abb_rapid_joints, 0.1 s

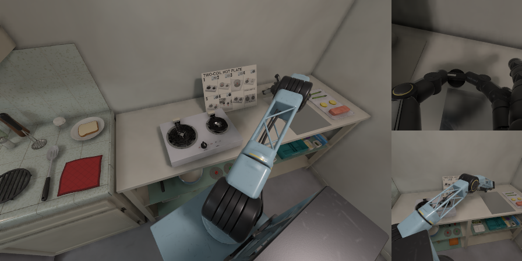R joints 69 72 -2 48 63 48 -12, 583 -901 73, 74 -17 -65, -16 -98 8, 27, tips 0 -27 175, 30 98 175, 0 24 177, -30 98 175. Torso joints 553. Camera 5 159 840, 54 -36 -76, -55 -83 0
MoveAbsJ [68.6,72.2,-2.5,47.5,63.2,47.7,-11.7], vmax, fine, tool0;
g_MoveTo 27.4;
Set_thumb [0.0,-26.6,174.8];
Set_index [30.3,98.2,175.5];
Set_middle [0.0,24.1,176.8];
Set_ring [-30.3,98.4,175.4];
Set_torso [552.8];

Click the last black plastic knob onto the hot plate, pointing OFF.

MoveAbsJ [72.4,66.3,-0.2,58.4,63.6,48.6,-20.5], vmax, fine, tool0;
g_MoveTo 12.8;
Set_thumb [0.0,-5.2,166.3];
Set_index [30.3,98.1,175.5];
Set_middle [0.0,-8.5,162.1];
Set_ring [-30.3,98.3,175.4];
